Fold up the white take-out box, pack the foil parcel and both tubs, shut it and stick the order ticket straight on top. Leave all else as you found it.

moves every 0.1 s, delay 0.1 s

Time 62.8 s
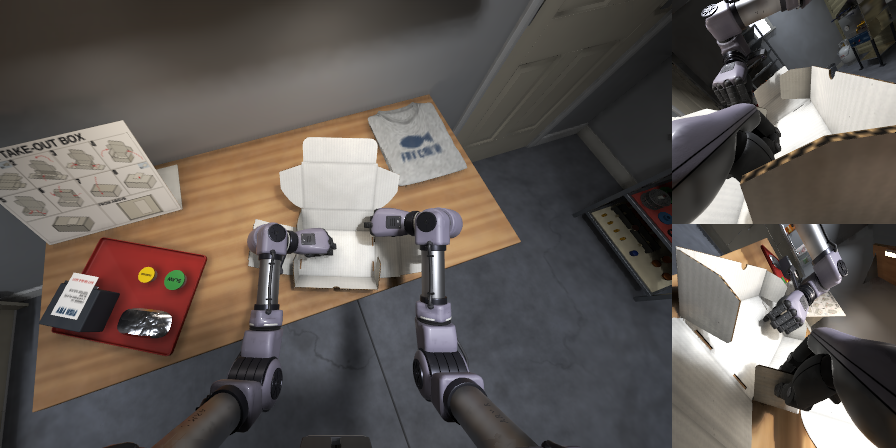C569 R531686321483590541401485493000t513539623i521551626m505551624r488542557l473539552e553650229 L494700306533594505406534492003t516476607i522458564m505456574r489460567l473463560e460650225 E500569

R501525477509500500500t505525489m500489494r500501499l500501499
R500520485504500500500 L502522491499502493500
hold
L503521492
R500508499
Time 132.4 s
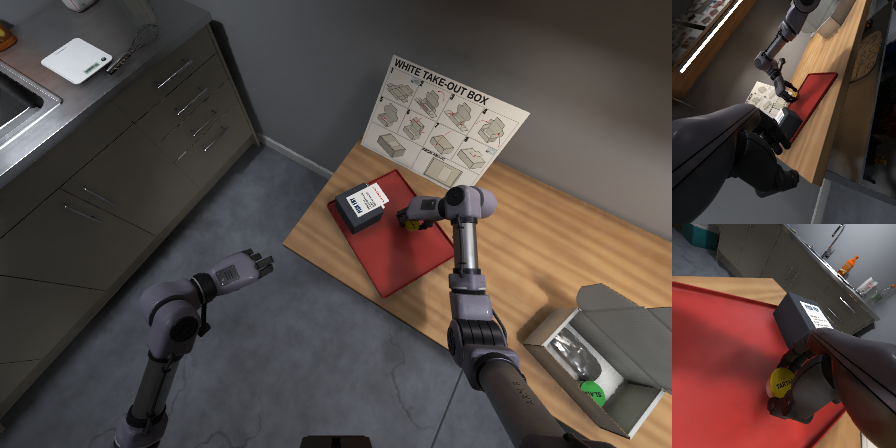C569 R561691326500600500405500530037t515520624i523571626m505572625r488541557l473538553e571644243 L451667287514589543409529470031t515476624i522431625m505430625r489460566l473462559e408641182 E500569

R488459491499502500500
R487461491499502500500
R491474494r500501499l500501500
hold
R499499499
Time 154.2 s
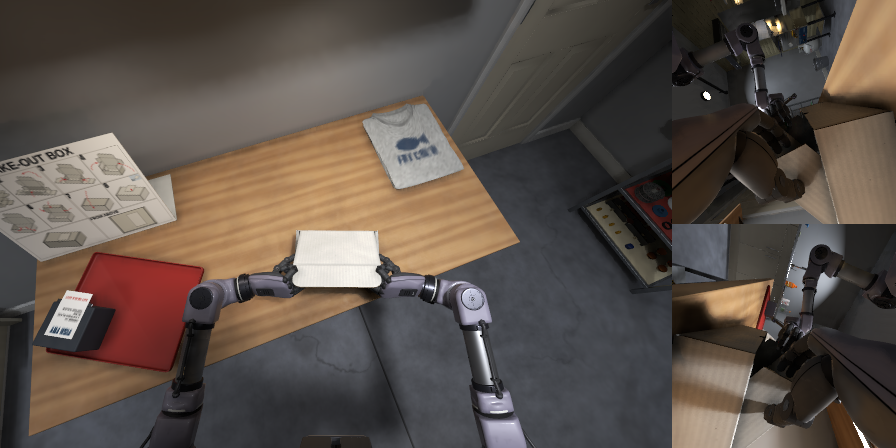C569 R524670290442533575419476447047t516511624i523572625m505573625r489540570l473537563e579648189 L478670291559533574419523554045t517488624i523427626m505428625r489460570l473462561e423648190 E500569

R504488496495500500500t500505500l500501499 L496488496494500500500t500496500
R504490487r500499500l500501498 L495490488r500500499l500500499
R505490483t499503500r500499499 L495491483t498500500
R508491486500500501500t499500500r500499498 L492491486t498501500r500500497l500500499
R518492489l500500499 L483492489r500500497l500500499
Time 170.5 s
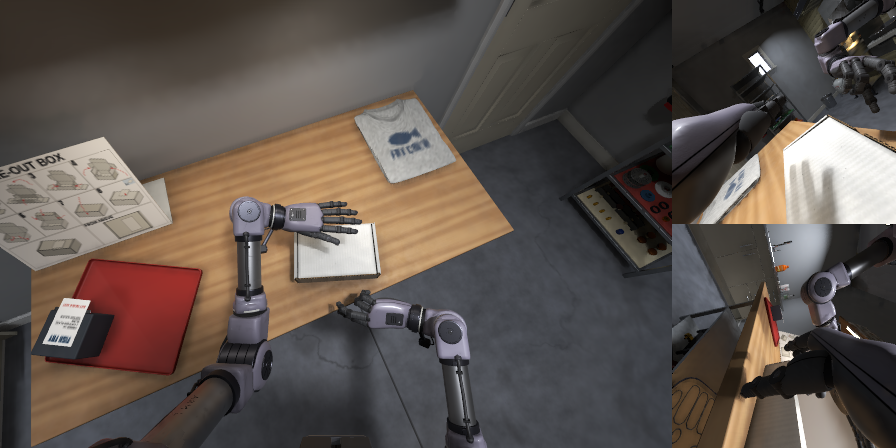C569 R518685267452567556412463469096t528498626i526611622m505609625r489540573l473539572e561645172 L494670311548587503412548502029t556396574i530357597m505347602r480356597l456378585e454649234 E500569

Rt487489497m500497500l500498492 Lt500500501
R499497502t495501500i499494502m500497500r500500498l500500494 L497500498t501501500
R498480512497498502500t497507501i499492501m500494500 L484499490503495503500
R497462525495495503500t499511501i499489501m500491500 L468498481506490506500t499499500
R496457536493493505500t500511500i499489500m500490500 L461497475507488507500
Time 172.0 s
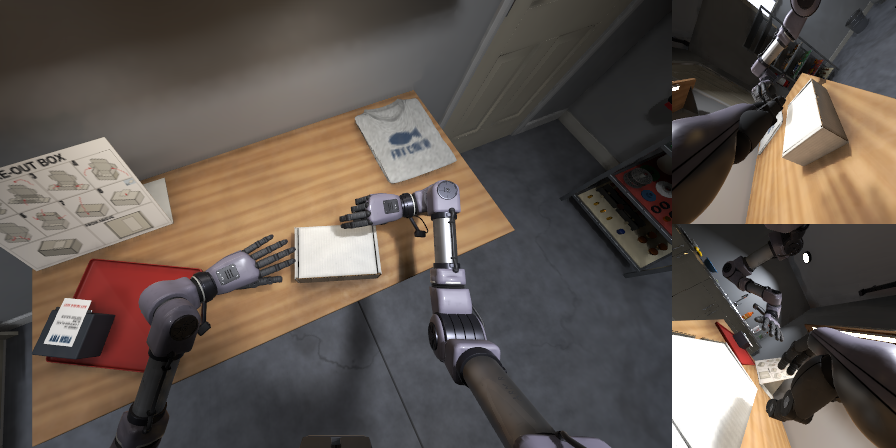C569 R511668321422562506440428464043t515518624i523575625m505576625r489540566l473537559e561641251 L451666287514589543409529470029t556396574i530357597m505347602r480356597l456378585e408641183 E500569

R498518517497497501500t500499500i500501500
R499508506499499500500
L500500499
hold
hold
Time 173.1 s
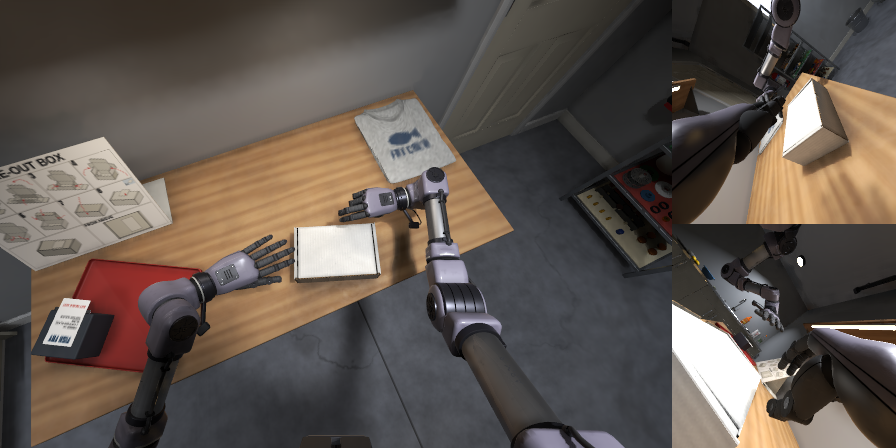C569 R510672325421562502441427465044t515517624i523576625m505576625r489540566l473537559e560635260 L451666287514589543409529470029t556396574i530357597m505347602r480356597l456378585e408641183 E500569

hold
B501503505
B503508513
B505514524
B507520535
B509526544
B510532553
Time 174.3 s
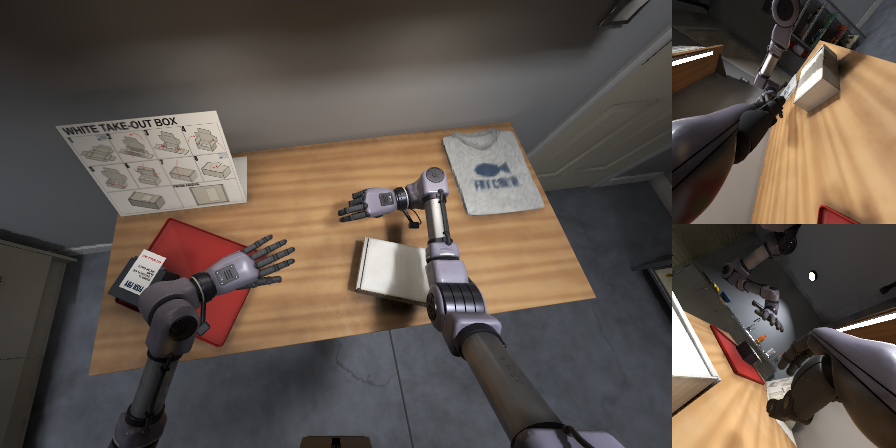C569 R510672325421562502442427465044t515517624i523576625m505576625r489540566l473537559e555635263 L451666287515589543409529470029t556396574i530357597m505347602r480356597l456378585e406641181 E500569

B514549583
B514550583
B515550583
B515549581
B514545576
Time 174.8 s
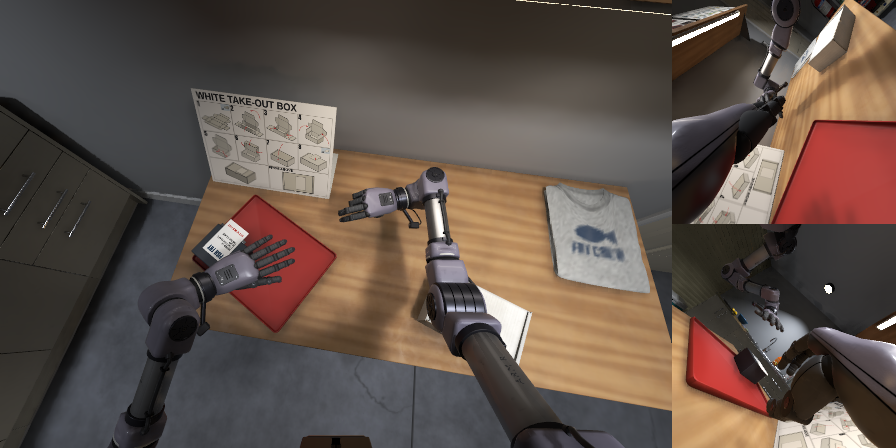C569 R510672325421562502442427465044t515517624i523576625m505576625r489540566l473537559e555635263 L451666287515589543409529470029t556396574i530357597m505347602r480356597l456378585e406641181 E500569

B512541570
B511537563
B510534557
B510529549
B508522538
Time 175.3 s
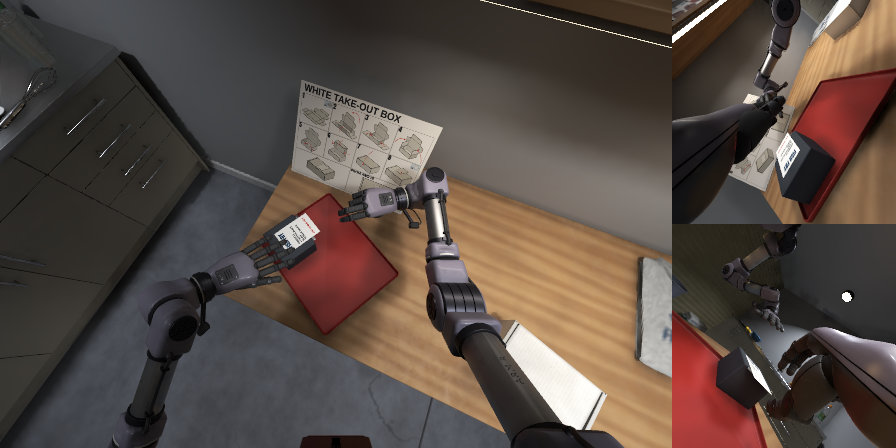C569 R510672325421562502442427465044t515517624i523576625m505576625r489540566l473537559e560635260 L451666287515589543409529470029t556396574i530357597m505347602r480356597l456378585e408641183 E500569

B506516528
B504510518
hold
hold
hold
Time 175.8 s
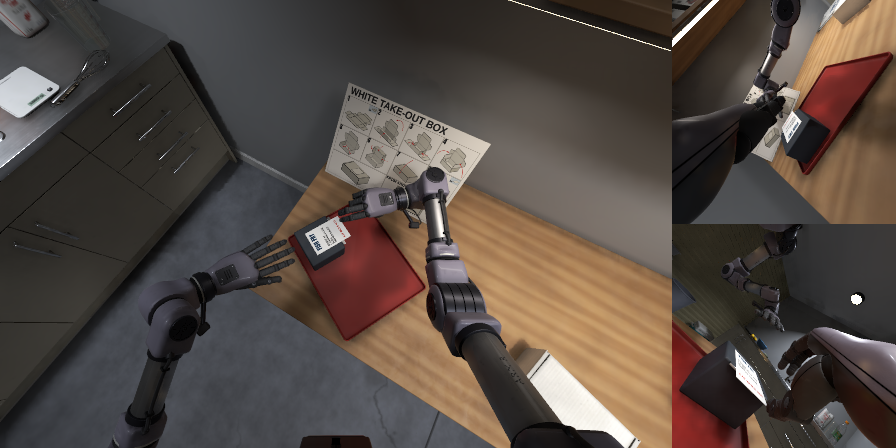C569 R510672325421562502442427465044t515517624i523576625m505576625r489540566l473537559e560635260 L451666287514589543409529470029t556396574i530357597m505347602r480356597l456378585e408641183 E500569

hold
hold
hold
hold
R496515495t500502500i500499500m500499500
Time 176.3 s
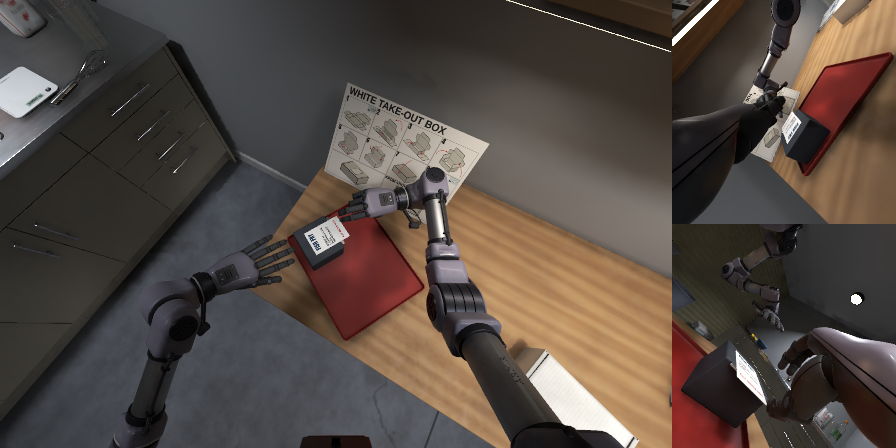C569 R510672325421562502442427465044t515517624i523576625m505576625r489540566l473537559e560635260 L451666287514589543409529470029t556396574i530357597m505347602r480356597l456378585e408641183 E500569

R491529490t500505500i500496500m500496500
R486528487
R485515489t500505500i500496500m500496500
R490505494t500504500i500496500m500496500
R496501498t500504500i500496500m500496500
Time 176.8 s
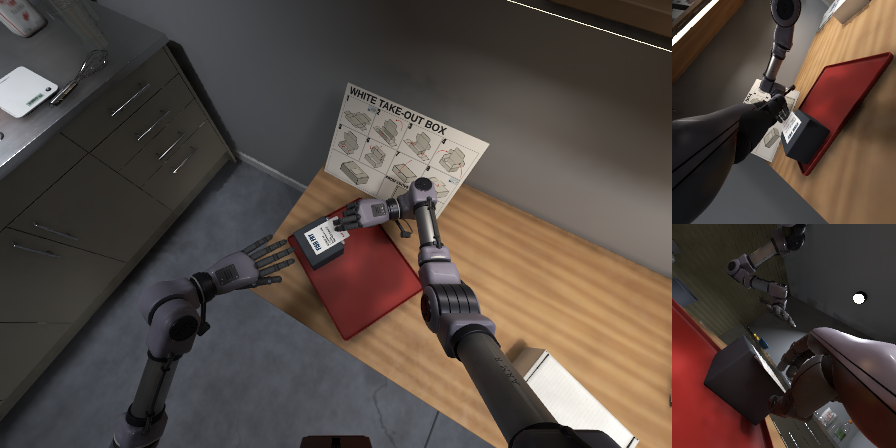C569 R505682321421561502442427465035t515522624i523572625m505572625r489540566l473537559e556636259 L451666287514589543409529470029t556396574i530357597m505347602r480356597l456378585e408641183 E500569

Rt500504500i500496500m500496500
Rt500504500i500496500m500496500
Rt500504500i500496500m500496500
Rt500504500i500496500m500496500
Rt500504500i500496500m500496500
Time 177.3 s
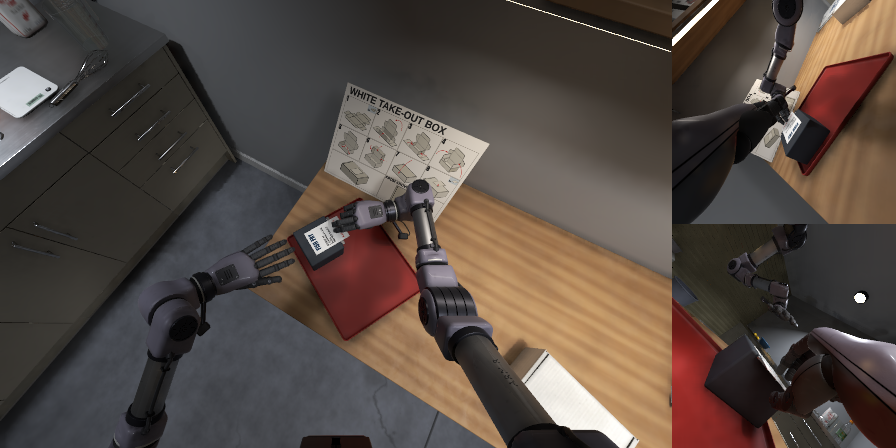C569 R504682320421562502442427465022t515528624i522565625m505565625r489540566l473537559e556637258 L451666287514589543409529470029t556396574i530357597m505347602r480356597l456378585e408641183 E500569

Rt500504500i500496500m500496500
Rt500504500i500496500m500496500
Rt500504500i500496500m500496500
Rt500504500i500496500m500496500
R499499500t500504500m500495500
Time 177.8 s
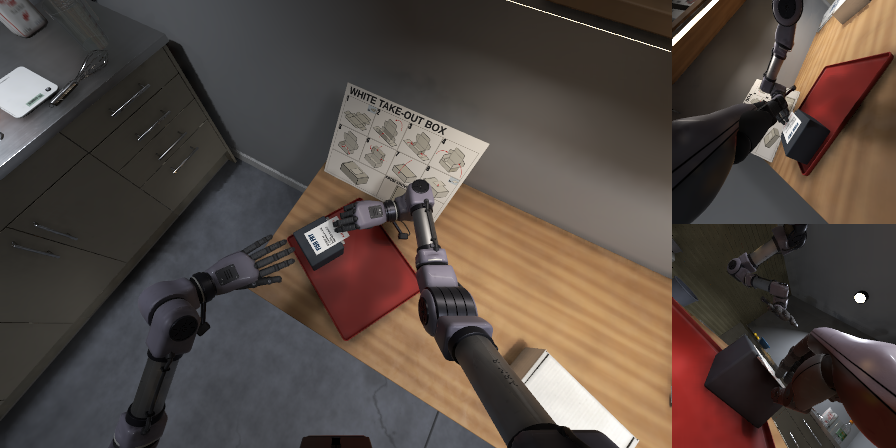C569 R504682320421562502442427465011t515534624i522560625m505559625r489540566l473537559e556637258 L451666287514589543409529470029t556396574i530357597m505347602r480356597l456378585e408641183 E500569

R496490498t500505500i500501500m500495500
R493479496t500506500i500501500m500495500
R494471496t500501500m500495500
R497467499t501505498i500496499m500499499
R504463503t502515494i499491497m500495496r500500498l500500498
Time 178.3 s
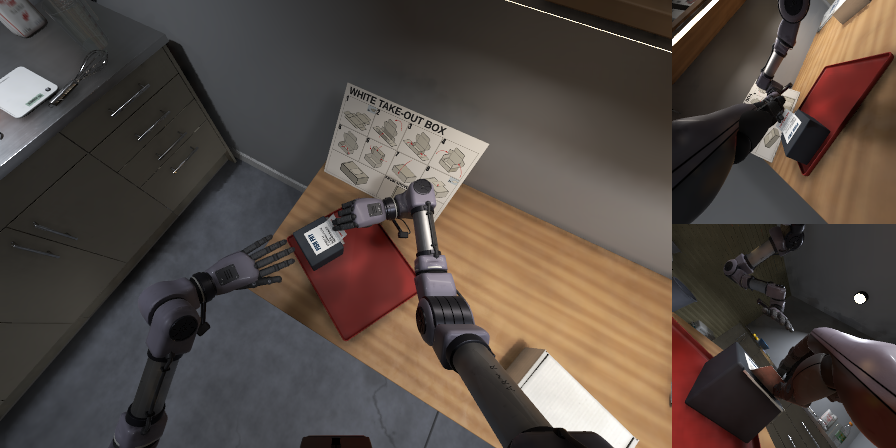C569 R503673319422562502441427465004t515538625i522560626m505552625r489540566l473537559e555641252 L451666287514589543409529470029t556396574i530357597m505347602r480356597l456378585e408641183 E500569

R507456504t503525488i499486495m500491494r500500497
R505453502t503523488i499488495m500490494r500500497l500500497
R501454500t503522489i499488495m500489494r500500497
R499468500t502521490r500500497l500500498
Rr500500497l500500498
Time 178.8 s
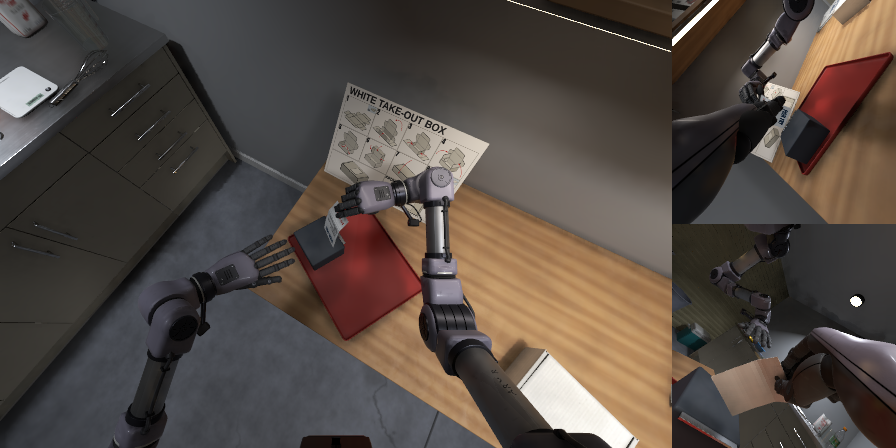C569 R504650320422562503441427465000t516544622i521556624m505551623r489540562l473538556e557641251 L451666287514589543409529470029t556396574i530357597m505347602r480356597l456378585e408641183 E500569

Rr500500497l500500498
Rt501513494i499492497m500493496r500501497l500501498
R499498501500501500500t501513495m500494497l500501498
R491490507498507498500r500501498l500501498
R483481512496514497500r500501498l500501498
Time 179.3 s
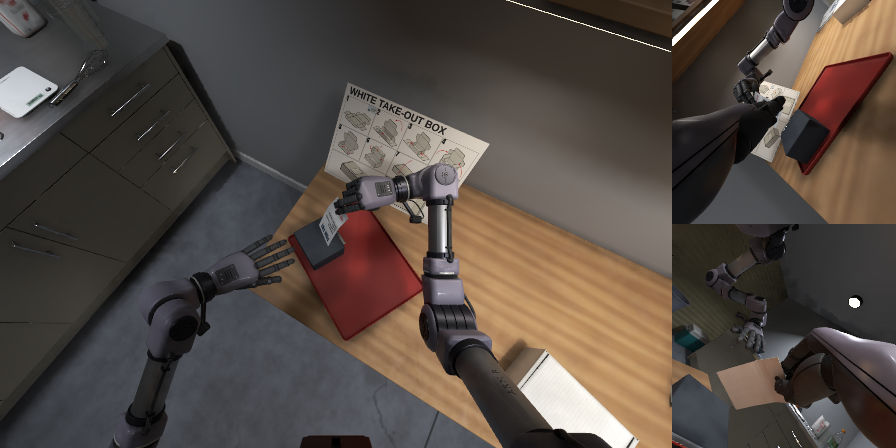C569 R504649321422562503441427466000t516543623i521556624m505552624r488541558l473538553e555642251 L451666287514589543409529470029t556396574i530357597m505347602r480356597l456378585e408641183 E500569

R481477515495518496500
R486480514494519496500t502516493i499491497m500492496r500501499l500501499
R496490511493518495500t502518491i499490496m500491495r500501499l500501499
R505498509492517495500t503521490i499488495m500489494
R509503508491516496500r500501500
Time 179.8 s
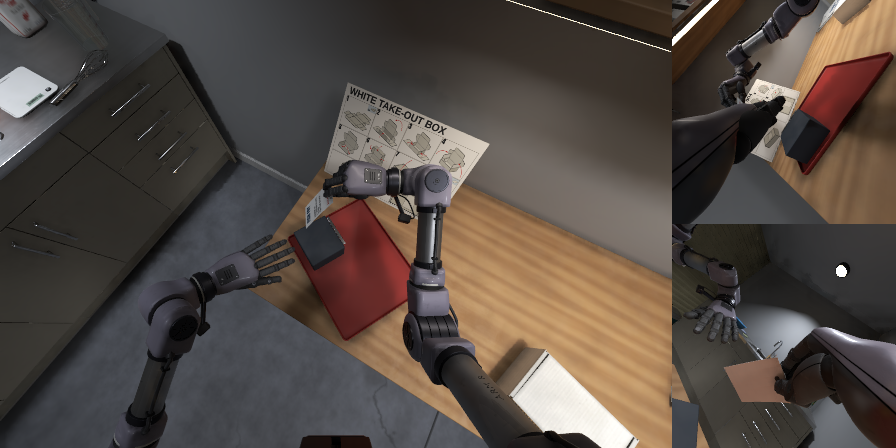C569 R498641328431570519428430495000t516544623i521555625m505552624r488542556l472540551e547644245 L451666287514589543409529470029t556396574i530357597m505347602r480356597l456378585e408641183 E500569

R511504509491517496500t502518492i499489496m500490495
R513505507491517496500t501513495i499492497m500493497
R517506506491517496500t501515494i499491497m500492496
R519507505491517497500t502518492i499490496m500491495
R519507505491518497500t502516493m500492496
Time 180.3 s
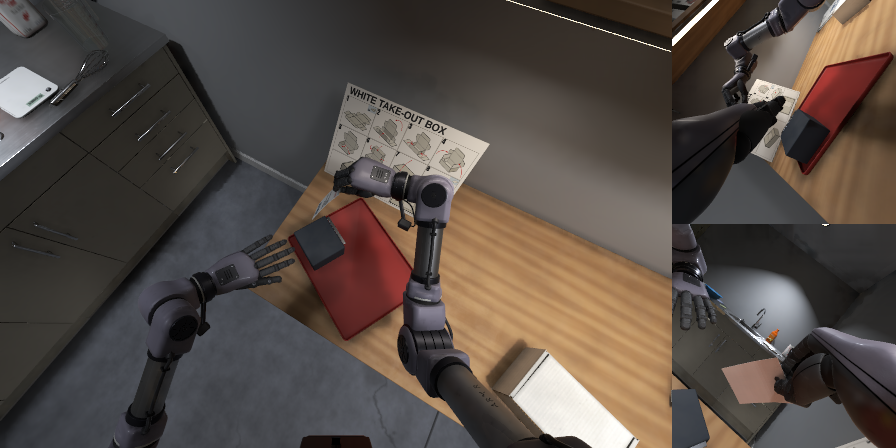C569 R506644332443578525427437528000t516543623i521555625m505551624r488543556l472540551e545646239 L451666287514589543409529470029t556396574i530357597m505347602r480356597l456378585e408641183 E500569

R521507504492518497500t502518492m500491495
R523507503493518498500t502521490i499489495m500490494
R525508501493517498500i499488495m500489494
R526509501492518498500t503522490i499487495
R527508500493518498500
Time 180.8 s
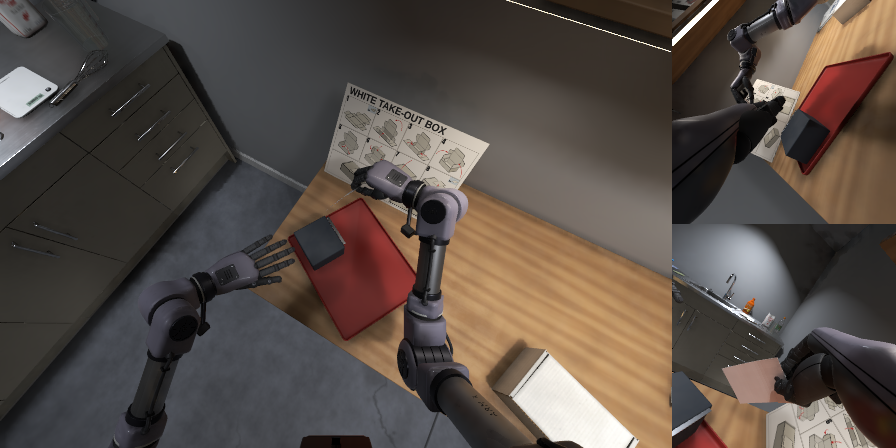C569 R518648334454584530439446558000t516543623i521555625m505551624r488543556l472540551e545649232 L451666287514589543409529470029t556396574i530357597m505347602r480356597l456378585e408641183 E500569

R528508499494518498500
R531508497494519498500
R532508496494519498500
R533508494494519498500
R534508493495519497500
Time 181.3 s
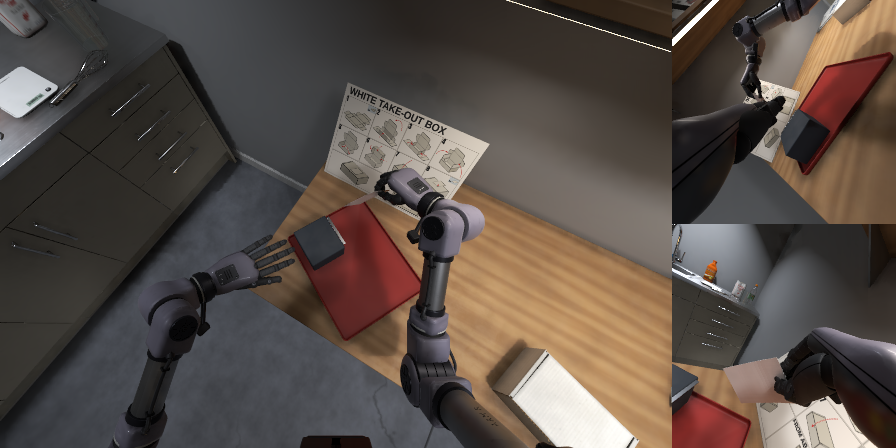C569 R534652333467588533461455581000t516544623i521555625m505551624r488543556l472540551e547651224 L451666287514589543409529470029t556396574i530357597m505347602r480356597l456378585e408641183 E500569

R534507492496519497500
R535506490497519497500
R536506488497519497500
R537505487498519497500
R538504486498520496500
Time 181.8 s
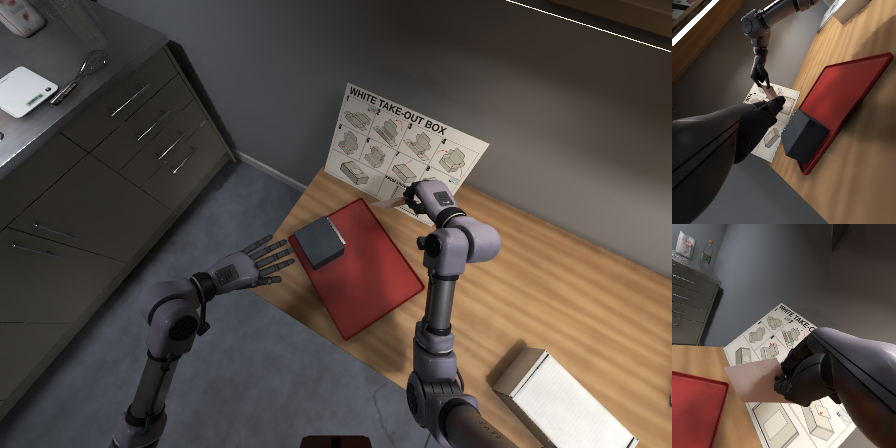C569 R551655328481592535487462591000t516544623i521555625m505551624r488543556l472540551e550652217 L451666287514589543409529470029t556396574i530357597m505347602r480356597l456378585e408641183 E500569

R540504484498520495500
R539502482500519494500
R539501480501519494500
R539499479501518493500
R540498478501518492500
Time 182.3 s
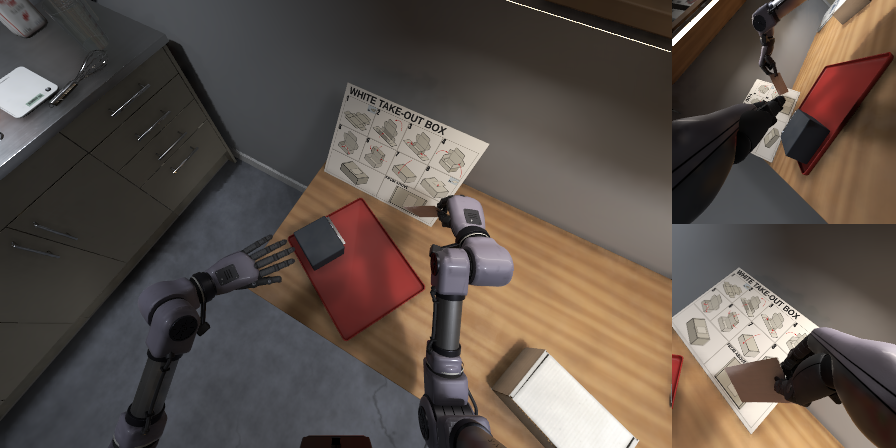C569 R574656318503592538519462591000t516544623i521555625m505551624r488543556l472540551e557653204 L451666287514589543409529470029t556396574i530357597m505347602r480356597l456378585e408641183 E500569

R539496477502518491500
R537494475504517489500
R535492475505515488500
R534491475505513487500
R532490475505512485500
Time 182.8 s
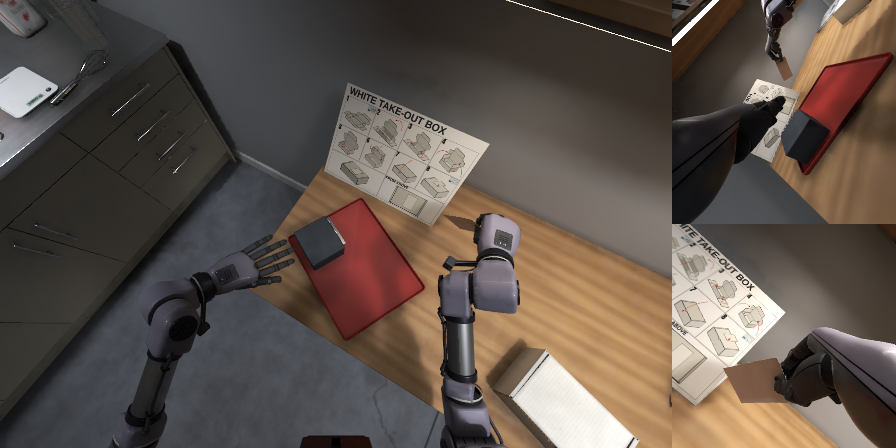C569 R593653307527588539535453581000t516544623i521555625m505551624r488543556l472540551e564651193 L451666287514589543409529470029t556396574i530357597m505347602r480356597l456378585e408641183 E500569

R529489475505511484500
R524489476505508483500
R522490478505505482500
R520496481503502481500
R520501483501500480500
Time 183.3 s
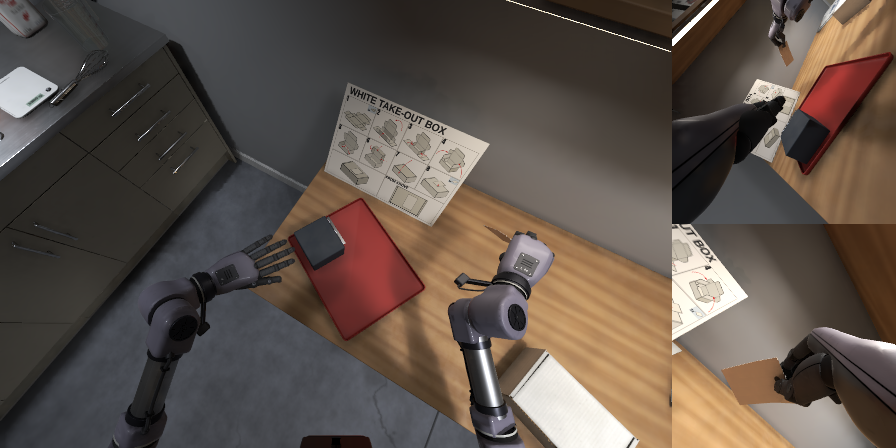C569 R608646295557572540532436570000t516544623i521555625m505551624r488543556l472540551e579645179 L451666287515589543409529470029t556396574i530357597m505347602r480356597l456378585e408641183 E500569

R519506484499499480500
R518506485498499482500t501515494i499490496m500492496
R512504490498500489500t501514494i499491496
hold
hold
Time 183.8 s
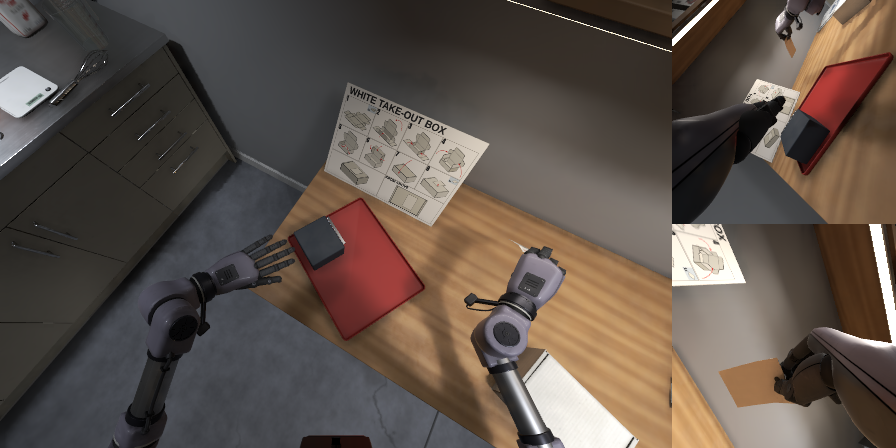C569 R618647287576551540510430571000t516543623i521555625m505551624r488543556l472540551e597633171 L451666287515589543409529470029t556396574i530357597m505347602r480356597l456378585e408641183 E500569

R499500501500500500500
R500500500
hold
B499500499
B492499492
